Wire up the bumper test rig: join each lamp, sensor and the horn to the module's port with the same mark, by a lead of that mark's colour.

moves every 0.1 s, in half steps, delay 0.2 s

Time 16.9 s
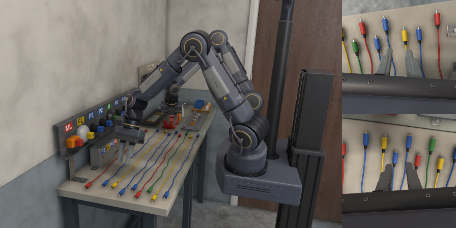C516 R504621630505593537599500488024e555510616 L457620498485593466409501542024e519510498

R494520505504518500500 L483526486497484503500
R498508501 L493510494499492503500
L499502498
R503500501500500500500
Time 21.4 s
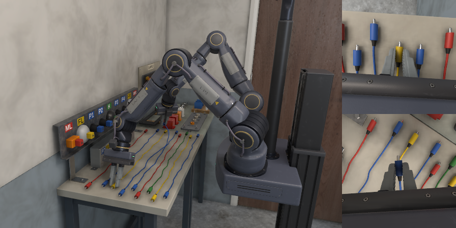C516 R492617624483591537590499544012e557509616 L452637493488591461404500529012e507522505

R472488458498462501500
R469492450500460500500
R465496441500460500500
R463502431500462500500
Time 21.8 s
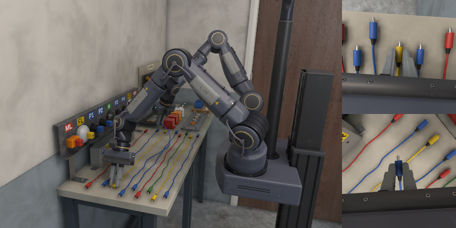C516 R486615615473591530574500567012e557509616 L452637493488591461404500529012e507522505

R460510419498462501500
R457520408498464501500e451526483
R455526404500468500500e444532477
R452530403500470500500e439538470
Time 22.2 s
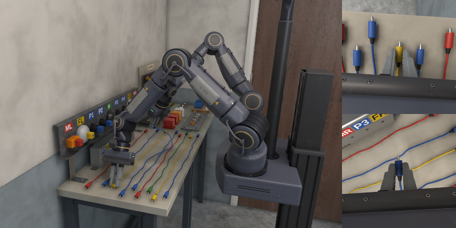C516 R477617599466591522553500585012e550512613 L452637493488591461404500529012e507522505

R447532412500472500500e440542468
R440532439499474503500e443548480
R433532468499478503500
R444522492498484501500
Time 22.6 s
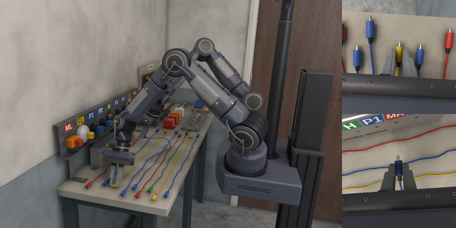C516 R466624581462591514535500594012e538520607 L452637493488591461404500529012e507522505

R464512503500492500500
R485504507501496502500
hold
R503498501
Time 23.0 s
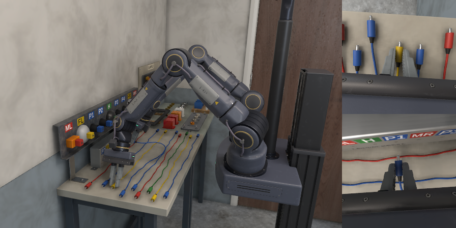C516 R457628581461591511527500596012e533527608 L452637493488591461404500529012e507522505

hold
hold
hold
hold
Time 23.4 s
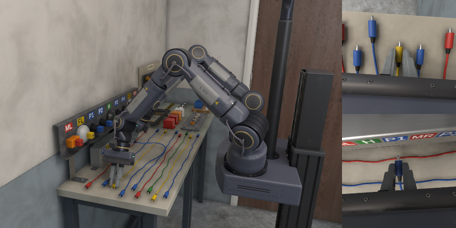C516 R457628581460591511527500596012e533526608 L452637493488591461404500529012e507522505

R486498504
R473498508499500498500
R471500509
R478498505
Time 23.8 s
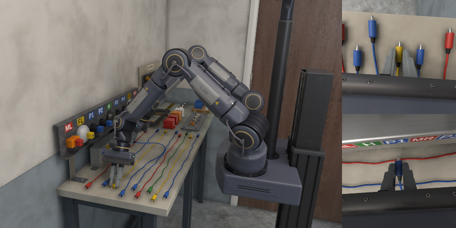C516 R454628581461591511527500596012e532528608 L452637493488591461404500529012e507522505

R485498505
R485498505501500502500
R481498506
R477498508
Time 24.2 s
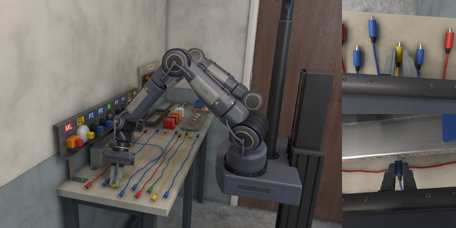C516 R450628582462592511527500596012e530531608 L452637493488591461404500529012e507522505

R477498508
hold
R493498503
R503498501
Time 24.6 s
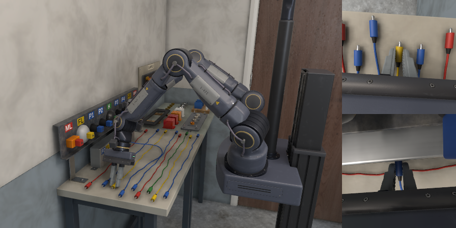C516 R449628583463592511527500596012e529532608 L452637493488591461404500529012e507523505

R504498500
hold
hold
hold
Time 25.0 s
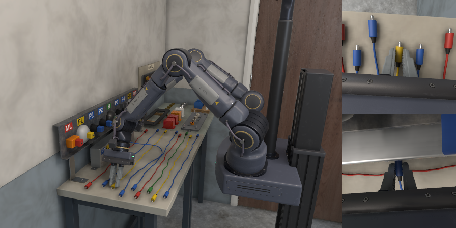C516 R449628583461591511527500596012e530531608 L451637493488591461404500529012e507522505

hold
R504498500
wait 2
R506498499500500500512 L503486501
L503472501500502500500
L501460506500514500500
L500454511500526500500
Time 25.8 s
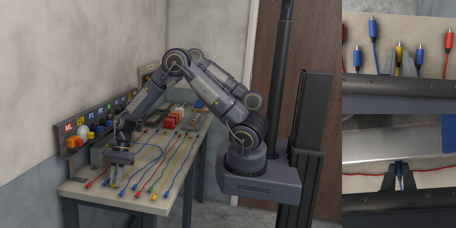C516 R449628583461591511527500596012e530531608 L452635493488591461404500530012e509521504

L500456515500534500500
R503496501 L501464517500538500500
R508488499 L502468519500538500500
R519474498500502500500 L503470521500538500500
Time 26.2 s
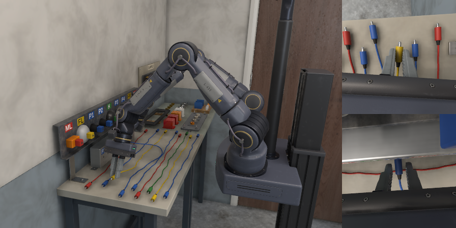C516 R450628583461591511527500596024e530530608 L451627495481591464412500547012e514514501

R538454503500506500500 L503472523500538500500
R557440514500512500500e546450515 L503474527500540500500
R573446535500524500500e556446519 L505476531500538500500
R582458556500534500500 L505478535502538499500
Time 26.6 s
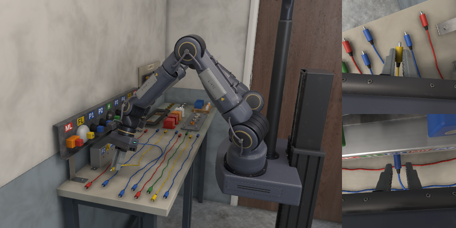C516 R455621583461591512530500596024e536523609 L452621499472591471428500570012e519509497

R586466565500538500500 L504480538500538500500
R587466568499540498500 L505482541500540500500
R587472568501540497500 L508484547501540502500
R587476568502540499500 L509486549503540501500
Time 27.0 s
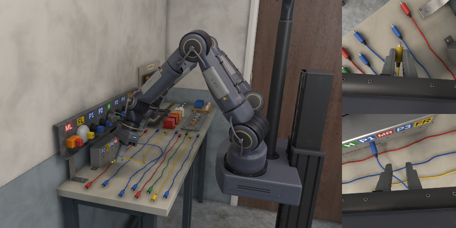C516 R472612594464591520551500586024e550512612 L452617507465591479450501587012e522507494

R586482565500538500500 L508488553502538499500
R585488563500538500500 L510490552500538500500
R586494565501538497500 L511490559500538500500
R584498565501538497500 L513492564500538500500
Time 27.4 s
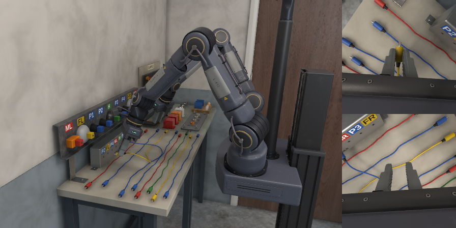C516 R490608608472591529573501568024e564504614 L454614518461592491477500597012e524506492

R584502565500540500500 L516494574500538500500e491506500
R587506566500540500500 L518498584500538500500
R587510566500538500500 L523502595500534500500
R585512563502538499500 L526506602503528501500
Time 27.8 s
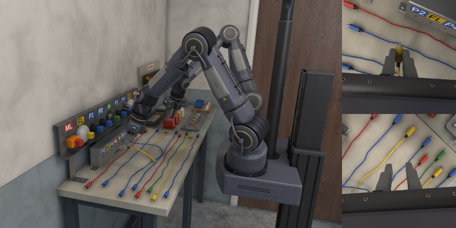C516 R507608622482591536589500545024e575501616 L456613532460591502505500600012e522507492

R582514562502538499500 L528510608503520501500
R582514560500538500500 L529514610500514500500
R563512548500528500500 L529514610500510500500
R542506530500518500500 L530516607
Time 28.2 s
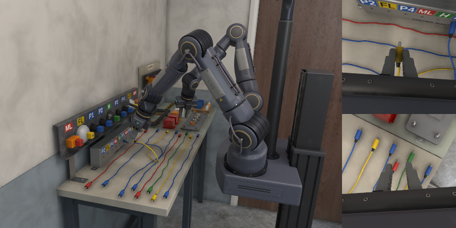C516 R524611635492591540598500519024e583500617 L461615554461591510523500597012e520510504

R521502513 L529516603
L529518603
R502498499502500499500 L529518603500502500500
L528518606e499546572
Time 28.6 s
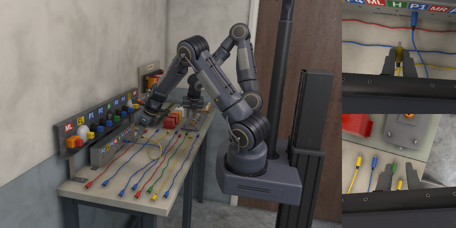C516 R532613641497592540600500508024e585499617 L467619576461591511526500597012e521516520

L520518603e498552569
L508522597e497558567
L484524582e489566558
L463524560e481568541
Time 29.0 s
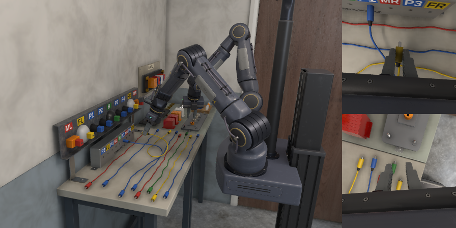C516 R532613641497591541600500508024e585499617 L472623598461592510527500596012e521526535

L458518534503500501500
R501498497 L467510515
L482502504
hold
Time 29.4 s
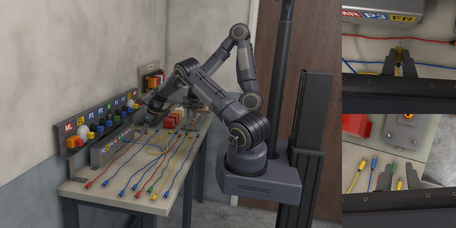C516 R532613641497591541600500508024e585500617 L465628610461592511527500596012e517537541

hold
hold
hold
hold
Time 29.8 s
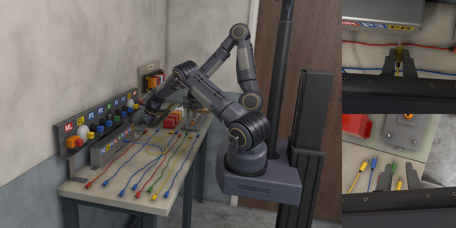C516 R532613641497591541600500508024e585500617 L464628610461591511527500596012e517538541

R498498496 L500496496
hold
hold
hold
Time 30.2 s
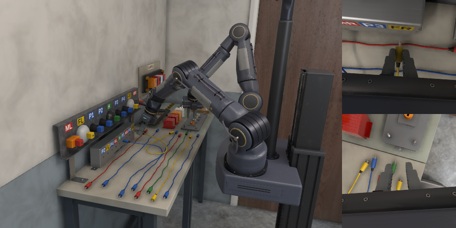C516 R532613641497591541600500508024e585500617 L464628610461591511527500596012e517538541

hold
hold
hold
hold
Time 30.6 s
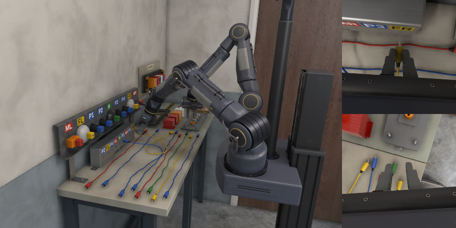C516 R532613641497591541600500508024e585500617 L464628610461591511527500596012e517538541

hold
hold
L491500500
L481502502
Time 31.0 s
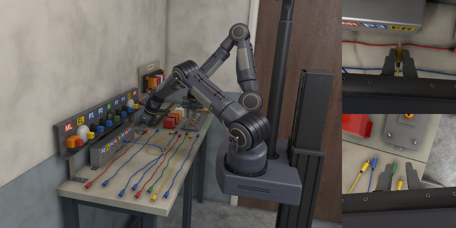C516 R532613641497591541600500508024e585500617 L464628610461591511527500596012e517538541

L477500503
L482498504
L485498505
L482498504
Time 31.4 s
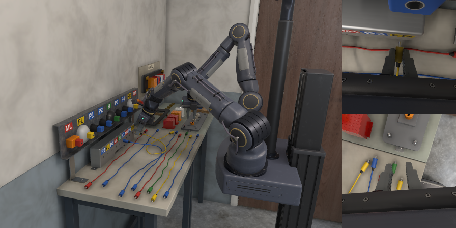C516 R532613641497591541600500508024e585500617 L460628611461591511527500596012e515541541

L479498503
L477498503
L479498503
L484498503
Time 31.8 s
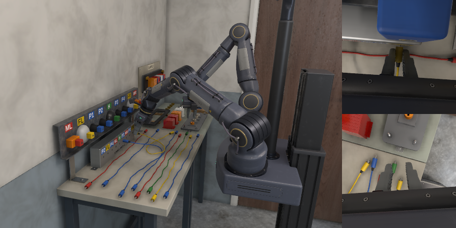C516 R532613641497591541600500508024e584500617 L457628612462592511527500596012e514544542

L494498501
L503498497
L505498498
R503498497
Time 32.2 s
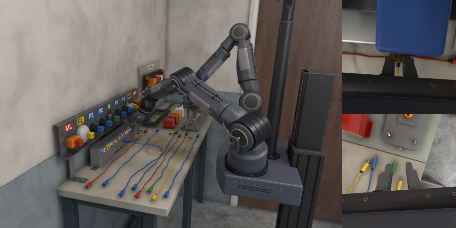C516 R532613641497591541600500508024e584500617 L457628612462592511527500596012e514544542

hold
hold
L503498497500500500512
hold
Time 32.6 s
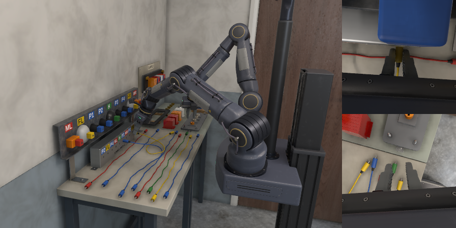C516 R532613641497591541600500508024e585500617 L457628612461591511527500596012e515543542

hold
hold
hold
hold
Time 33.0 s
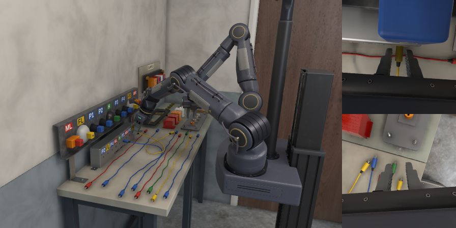C516 R532613641497591541600500508024e585500617 L457628612461591511527500596024e515543542

R497500499500500500540
R484502498500500500540
R462508499500498500540 L504496498
R430516501500494500540e437522517 L509486496
R403522504500490500540 L517472490
